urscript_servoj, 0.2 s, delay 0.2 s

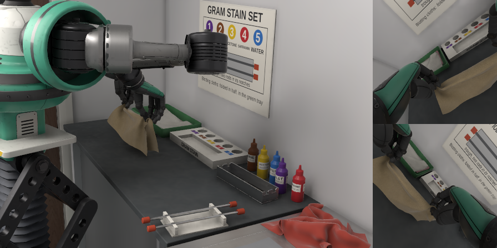R joints 89 39 -104 132 -141 85 -81, 383 -48 980, 2 -1 -100, 100 0 2, 0, tips 18 49 120, 24 60 125, 4 53 124, -12 52 122, -27 54 109. L joints 18 29 -23 125 24 -88 21, 445 131 979, 1 -1 -100, -96 27 -1, 0, tips 14 -56 118, 23 -51 123, 3 -58 126, -13 -52 122, -28 -54 110. Torso joints 335. Base. Camera -574 -1107 1422, 70 65 -31, 69 -73 1
servoj([1.5590, 0.6886, -1.8123, 2.2965, -2.4538, 1.4771, -1.4147]) # right
rq_move(255) # right
set_thumb([0.018, 0.049, 0.120]) # right
set_index([0.024, 0.060, 0.125]) # right
set_middle([0.004, 0.053, 0.124]) # right
set_ring([-0.012, 0.052, 0.122]) # right
set_little([-0.027, 0.054, 0.109]) # right
servoj([0.3139, 0.4988, -0.3954, 2.1899, 0.4199, -1.5406, 0.3715]) # left
rq_move(255) # left
set_thumb([0.014, -0.056, 0.118]) # left
set_index([0.023, -0.051, 0.123]) # left
set_middle([0.003, -0.058, 0.126]) # left
set_ring([-0.013, -0.052, 0.122]) # left
set_little([-0.028, -0.054, 0.110]) # left
set_torso([0.335])
set_base([0.000, 0.000, 0.0000])

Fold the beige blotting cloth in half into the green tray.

set_thumb([0.020, 0.069, 0.108]) # right
set_index([0.020, 0.041, 0.117]) # right
set_middle([0.004, 0.048, 0.121]) # right
set_ring([-0.012, 0.053, 0.122]) # right
rq_move(254) # left
set_thumb([0.019, -0.070, 0.108]) # left
set_index([0.020, -0.039, 0.118]) # left
set_middle([0.004, -0.047, 0.120]) # left
set_little([-0.027, -0.054, 0.110]) # left
set_base([0.000, 0.000, 0.0003])
